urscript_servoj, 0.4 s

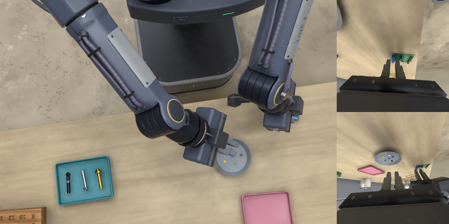R joints 11 37 25 91 10 33 -68, 575 -40 76, 31 66 -68, -90 43 0, 10. L joints -49 50 -32 88 -32 63 111, 517 123 33, 19 52 -83, -94 34 0, 13. Torso joints 421. Camera 592 -191 777, -17 3 -99, 15 99 1
servoj([0.1902, 0.6438, 0.4421, 1.5897, 0.1706, 0.5738, -1.1934]) # right
rq_move(232) # right
servoj([-0.8477, 0.8661, -0.5650, 1.5378, -0.5544, 1.0911, 1.9307]) # left
rq_move(225) # left
set_torso([0.421])

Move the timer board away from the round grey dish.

servoj([-0.8405, 0.8851, -0.5641, 1.5418, -0.5536, 1.0706, 1.9404]) # left
